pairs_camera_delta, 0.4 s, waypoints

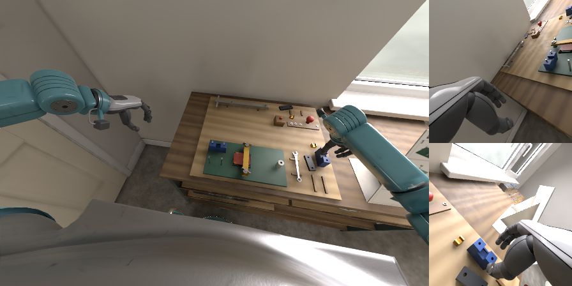R 453 39 555, 0 54 84, 100 5 -3, 41, tips 15 19 124, 24 75 125, 6 75 125. L -258 -70 505, 0 53 85, -49 74 -46, 33, tips 15 -23 124, 23 -70 126, 7 -71 126. Base. Camera 589, 0 -53 -84

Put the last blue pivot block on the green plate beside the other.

R: position x=+9 y=+2 z=+9 rotation rx=-0.1 ry=+4.0 rz=+7.1 grip=-1 thumb thumb_x=+0 thumb_y=+0 thumb_z=+0 index index_x=+0 index_y=+0 index_z=+0 middle middle_x=+0 middle_y=+0 middle_z=+0 | L: position x=+0 y=+0 z=+0 grip=-1 thumb thumb_x=+0 thumb_y=+0 thumb_z=+0 index index_x=+0 index_y=+0 index_z=+0 middle middle_x=+0 middle_y=+0 middle_z=+0
